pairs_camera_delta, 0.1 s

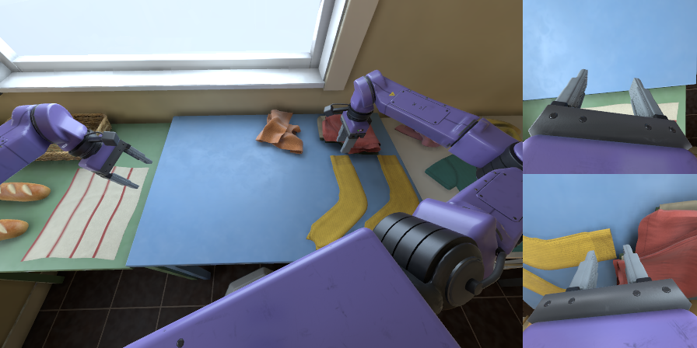R 293 -108 692, 1 57 82, -4 -82 57, 44. L -353 -4 562, 42 47 77, -25 88 -40, 70. Base. Head -24 57. Camera 1433, 0 -54 -84

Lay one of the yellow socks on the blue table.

R: position x=-6 y=+19 z=+18 rotation rx=-0.4 ry=+0.0 rz=+0.0 grip=+3 | L: position x=+0 y=+0 z=+0 | base forward=+0 left=+0 turn_left=+0.0
